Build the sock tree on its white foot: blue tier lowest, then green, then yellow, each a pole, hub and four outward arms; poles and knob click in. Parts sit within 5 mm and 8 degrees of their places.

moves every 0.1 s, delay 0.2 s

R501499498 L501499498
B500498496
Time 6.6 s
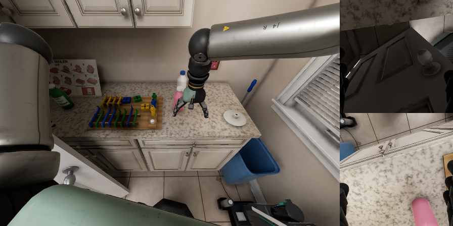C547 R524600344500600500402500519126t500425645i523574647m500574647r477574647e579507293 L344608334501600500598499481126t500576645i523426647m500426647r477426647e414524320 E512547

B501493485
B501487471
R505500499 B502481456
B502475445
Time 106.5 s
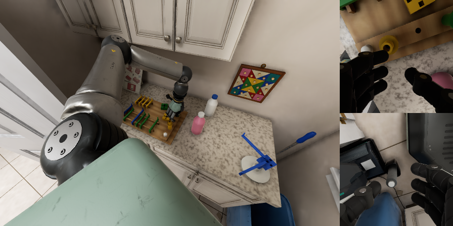C548 R561778176500600500428500570040t500470645i523528646m500528646r477528646e581632175 L506646373489599500576508565022t500521644i523481646m500481646r477481646e450541359 E545548

L458513532501474500500
L457513531501475500500
L458512529501475500500
L455512527501474500500
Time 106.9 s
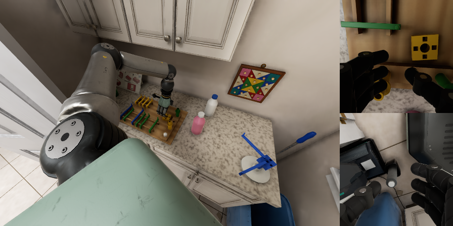C548 R561778176500600500428500570040t500470645i523528646m500528646r477528646e581632175 L488652388489599496544508589022t500521644i523481646m500481646r477481646e439547358 E545548

L454511524501475500500
L451510522501475501500
L449508518500475501500
L448507515501474500500
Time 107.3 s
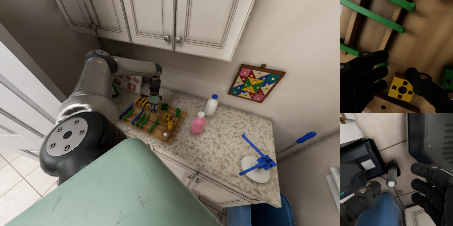C548 R561778176500600500428500570040t500470645i523528646m500528646r477528646e581632175 L469658400492599493507508599022t500521644i523481646m500481646r477481646e433551356 E545548

L448506512501474500500
L446505508501473501500
L448504504501474501500
L446503500501473500500
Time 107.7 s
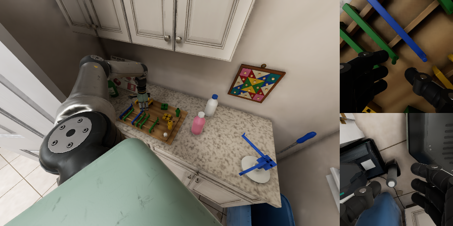C548 R561778176500600500428500570040t500470645i523528646m500528646r477528646e581632175 L446662408495599490468508594022t500521644i523481646m500481646r477481646e427555354 E545548

L448501496501473500500
L449499493500473500500
L452499491500475500500
L457499491501478501500
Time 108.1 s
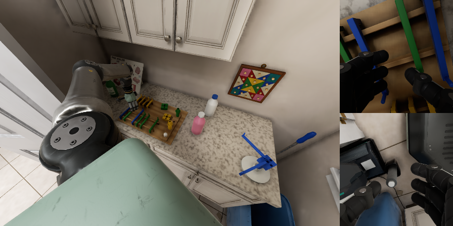C548 R561778176500600500428500570040t500470645i523528646m500528646r477528646e582632175 L424664409499599489433507574022t500521644i523481646m500481646r477481646e420558350 E545548

L469499493501484501500
L482500495500490500500
L492500497500495500500
hold
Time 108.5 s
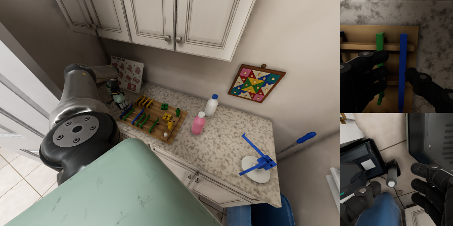C548 R562778176500600500428500570040t500470645i523528646m500528646r477528646e582632175 L406664406502599489413507549022t500521644i523481646m500481646r477481646e415559347 E545548

hold
hold
hold
hold
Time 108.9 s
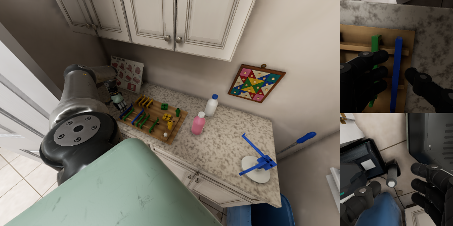C548 R561778176500600500428500570040t500470645i523528646m500528646r477528646e582632175 L404665405503599489411507544022t500521644i523481646m500481646r477481646e415560346 E545548

L501499498
L502499497
hold
hold
L500502499
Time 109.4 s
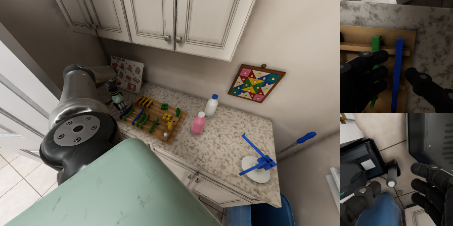C548 R561778176500600500428500570040t500470645i523528646m500528646r477528646e582632175 L404665405503599489411507545022t500521644i523481646m500481646r477481646e414560346 E545548

L500506499
L500512499500500501500
L499517499
L500518499
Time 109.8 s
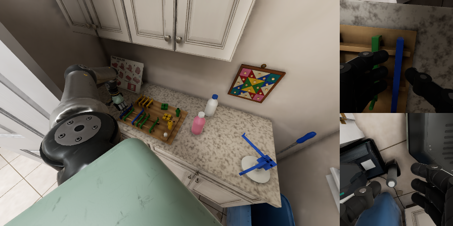C548 R561778176500600500428500570040t500470645i523528646m500528646r477528646e582632175 L404667405503599489411507544022t500521644i523481646m500481646r477481646e415560347 E545548

L500516499
L500512499
L500508498
L500504498
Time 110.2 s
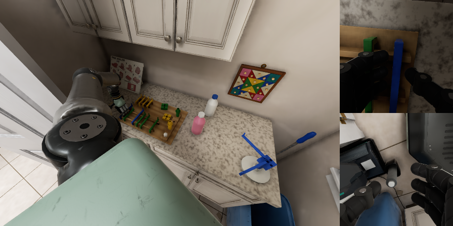C548 R561778176500600500428500570040t500470645i523528646m500528646r477528646e582632175 L404675405502599488411507545022t500521644i523481646m500481646r477481646e419564348 E545548

hold
hold
L499498498i500501500m500501500r500501500
L499498497501500500500t500496500i500505500m500505500r500504500
hold
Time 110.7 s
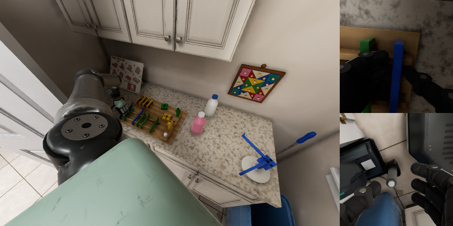C548 R561778176500600500428500570040t500470645i523528646m500528646r477528646e582632175 L404677405502599489411507545022t500521644i523481646m500481646r477481646e420566349 E545548

Li500505500m500505500r500504500
Lt500496500i500505500m500505500r500505500
Lt500501500i500505500m500505500
Li500505500m500505500r500505500
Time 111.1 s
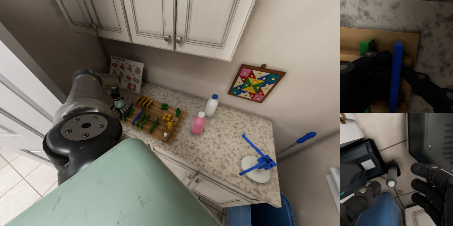C548 R561778176500600500428500570040t500470645i523528646m500528646r477528646e582632175 L404677405502599490411506545015t500518644i523485647m500486646r477485646e418565348 E545548

Li500505500m500505500r500505500
Lt500501500i500505500m500505500r500505500
Li500505500m500505500r500505500
Lm500500499r500505500
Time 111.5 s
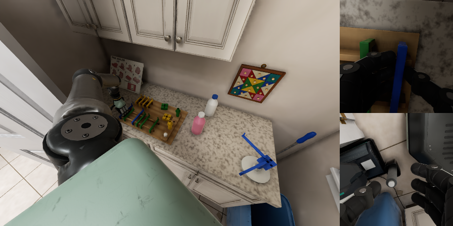C548 R561778176500600500428500570040t500470645i523528646m500528646r477528646e582632175 L404677405502599489411506545011t500519645i523491647m500490647r477489647e418565348 E545548

Lt500490497i500504498m500504498r500504498
Lt500480492i500508496m500508496r500507496
Lt500473487i500511494m500513494r500511494
L500497499i500512494m500513494r500512494
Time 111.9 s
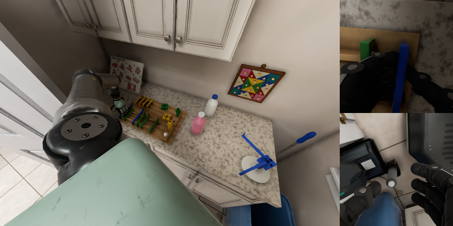C548 R561778176500600500428500570040t500470645i523528646m500528646r477528646e582632175 L404677405502599489411506545010t500520645i523494647m500493646r477493647e418565348 E545548

L500491498i500513494m500514494r500513494
L501483498
L504469499
L509459499500501500500
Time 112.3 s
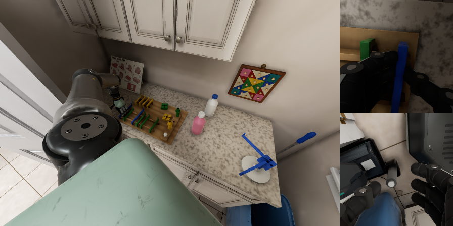C548 R561778176500600500428500570040t500470645i523528646m500528646r477528646e582632175 L404676405502599489411506545006t500517644i523494647m500493646r477493646e418564348 E545548

L519459500501501500500
L529464503501501500500
L540473505501502501500
L549481507502503501500
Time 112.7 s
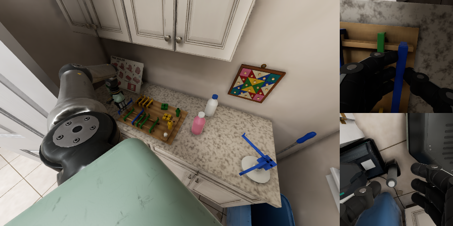C548 R562778176500600500428500570040t500470645i523528646m500528646r477528646e582632175 L408660406502600491411506546006t500517644i523494647m500493646r477493646e412558344 E545548

L554487506502503500500
L555489502502502500500
L555489497501502500500
L554488493501503499500e512493507
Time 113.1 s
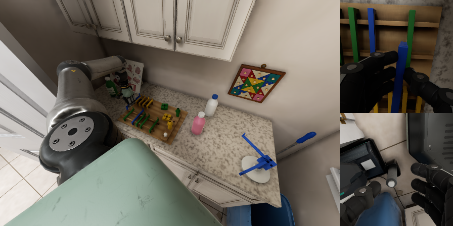C548 R561778176500600500428500570040t500470645i523528646m500528646r477528646e582632175 L424652408500600493413504549006t500517644i523494647m500493646r477493646e413556346 E545548

L551488488
L552487484500502499500
L550487480500502499500
L549486479500502499500
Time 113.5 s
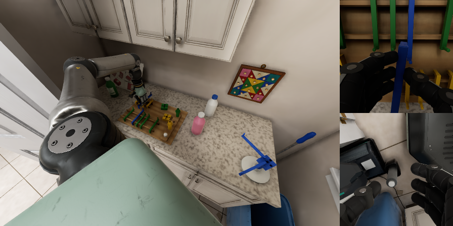C548 R561779176500600500428500570040t500470645i523528646m500528646r477528646e581632175 L448648407500600495415503552006t500517644i523494647m500493646r477493646e417554349 E545548

Re501500500 L547485476500502499500e513491507
L547484473500503499500e514487506
L544483470e515486506
L542483468499502499500e516487506
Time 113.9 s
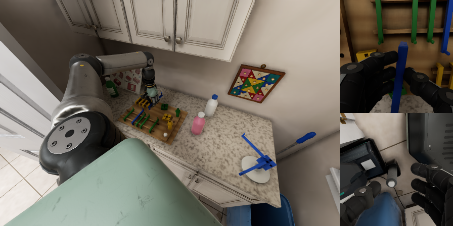C548 R561779176500600500428500570040t500470645i523528646m500528646r477528646e581632175 L472642398501600495416503555006t500517644i523494647m500493646r477493646e422552351 E545548

L540483466499502499500e517486506
L540483464499502499500e519487506
L540482466500502499500e519482505
L540482466500502499500e523480505
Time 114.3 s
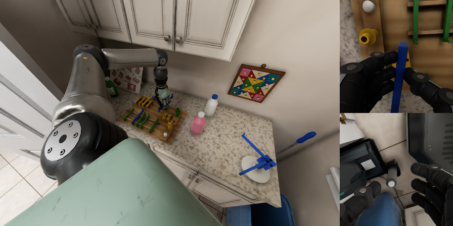C548 R561778176500600500428500570040t500470645i523528646m500528646r477528646e581632175 L491634384501600494418504557006t500517644i523494647m500493646r477493646e428545354 E545548

L540482466499502499500e526482505
L542483466499502499500e532482505
L542484469499502499500t500477489i500514493m500515493e536479503
L543484469e539481502
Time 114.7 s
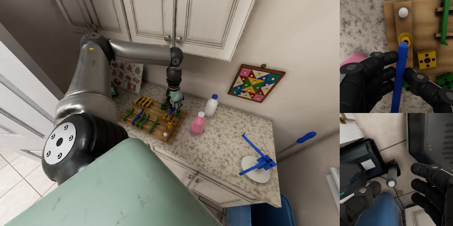C548 R561778176500600500428500570040t500470645i523528646m500528646r477528646e582632175 L506627372502600495420505559006t500517644i523494647m500493646r477493646e439537356 E545548

L545485471498502500500e543485501
L547486473498502500500e547487499
L548487475498502500500e549482494
L549489477e551482490
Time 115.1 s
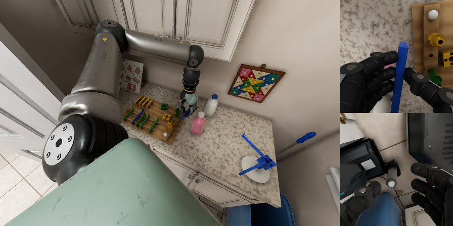C548 R561778176500600500428500570040t500470645i523528646m500528646r477528646e581632175 L527620357502600493422506562006t500517644i523494646m500493646r477493646e455529358 E545548

L549492480499501500500
L550495482499502500500
L542505485
L535515487500501501500
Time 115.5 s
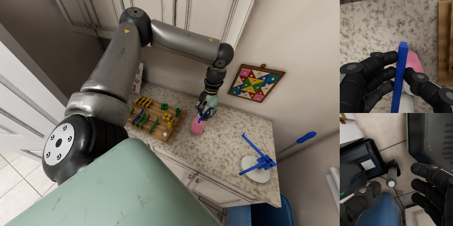C548 R561778176500600500428499570040t500470645i523528646m500528646r477528646e581632175 L546616348501600491423507563006t500517644i523494646m500493646r477493646e477523354 E545548

L525527491
L516533494500501500500
L506529497
L500520499
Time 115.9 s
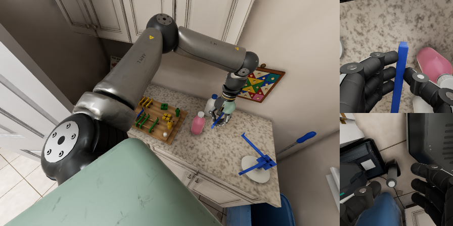C548 R561778176500600500428499570040t500470645i523528646m500528646r477528646e581632175 L564620342499599490424506565006t500517644i523494646m500493646r477493646e495527350 E545548

L498510500
hold
hold
hold
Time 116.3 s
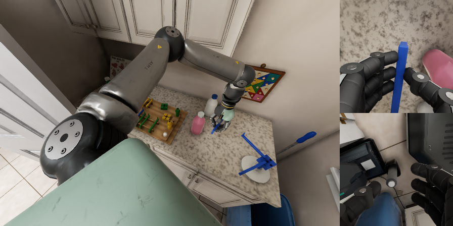C548 R561778176500600500428499570040t500470645i523528646m500528646r477528646e581632175 L567632341499599489425506565006t500517644i523494646m500493646r477493646e498533350 E545548

hold
hold
L498499501
L497499501
hold
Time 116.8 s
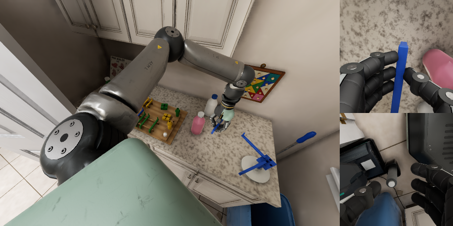C548 R561778176500600500428499570040t500470645i523528646m500528646r477528646e581632175 L567632341499599490425506565006t500517644i523494646m500493646r477493646e498533351 E545548

hold
hold
B501500497
B503502487
B507505472
